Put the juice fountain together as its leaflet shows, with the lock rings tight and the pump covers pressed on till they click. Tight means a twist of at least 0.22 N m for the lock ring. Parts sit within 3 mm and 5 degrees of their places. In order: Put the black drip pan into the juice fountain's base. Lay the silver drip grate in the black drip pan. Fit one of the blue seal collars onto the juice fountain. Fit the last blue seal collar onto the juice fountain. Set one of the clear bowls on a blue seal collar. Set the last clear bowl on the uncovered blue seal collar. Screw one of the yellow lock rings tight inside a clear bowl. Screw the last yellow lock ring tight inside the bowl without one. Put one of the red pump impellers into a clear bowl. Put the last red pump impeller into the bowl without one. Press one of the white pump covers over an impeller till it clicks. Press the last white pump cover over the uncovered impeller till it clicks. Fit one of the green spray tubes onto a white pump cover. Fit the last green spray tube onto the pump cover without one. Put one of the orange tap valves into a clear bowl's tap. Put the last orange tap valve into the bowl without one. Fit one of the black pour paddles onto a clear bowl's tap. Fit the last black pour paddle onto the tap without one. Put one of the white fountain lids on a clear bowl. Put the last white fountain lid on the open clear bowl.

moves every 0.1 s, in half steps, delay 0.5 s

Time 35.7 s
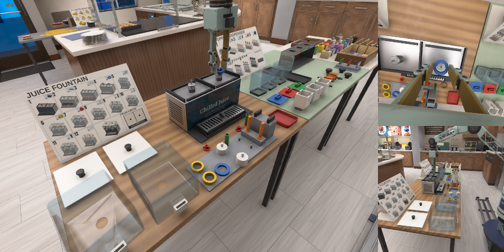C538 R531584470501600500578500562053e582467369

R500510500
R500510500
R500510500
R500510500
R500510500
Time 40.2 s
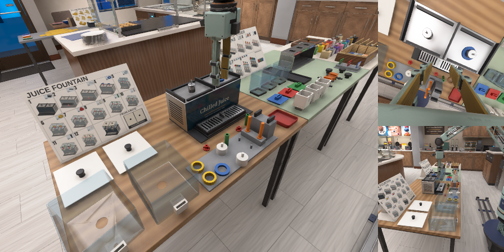C538 R528585437500600501557499582062e583447348

R491540406497474500500
R493542405497476500500
R493542405494476500500
R493540405494476500500
R491542406497476500500
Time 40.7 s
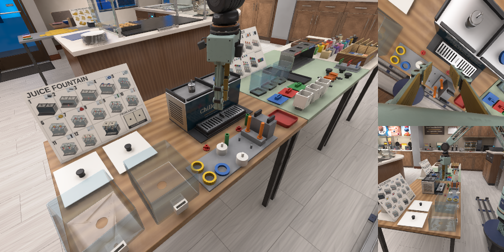C538 R526597411500600502535499593062e581439336

R493542405497476500500
R493544408497476500500
R493542420496478501500
R494540436496482501500
R498534462496490501500
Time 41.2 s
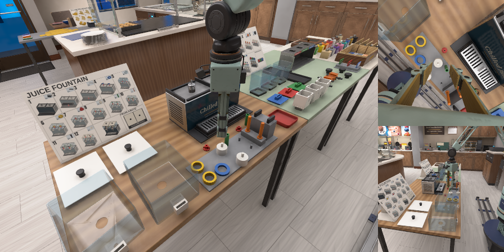C538 R523608385500600501512499599062e577436326

R498522480
R500510494
hold
hold
hold
